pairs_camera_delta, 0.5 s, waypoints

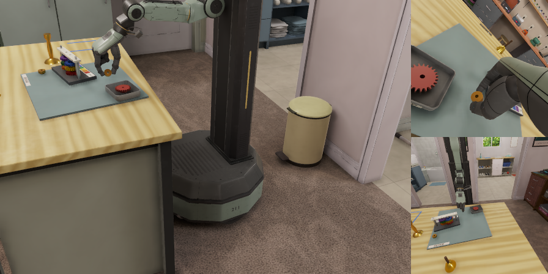R -394 -265 1603, -7 80 60, -89 22 -39, 13, tips 20 34 149, 20 78 150, 8 54 76, -13 52 68. Base. Camera 1418, 2 -85 -52

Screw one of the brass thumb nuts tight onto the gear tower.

position x=-6 y=+14 z=-15 rotation rx=-19.0 ry=+5.8 rz=-7.1 grip=-13 thumb thumb_x=+1 thumb_y=+11 thumb_z=-3 index index_x=+1 index_y=-10 index_z=-3 middle middle_x=+0 middle_y=+0 middle_z=+1 ring ring_x=+0 ring_y=-1 ring_z=+0 | base forward=+0 left=+0 turn_left=+0.0
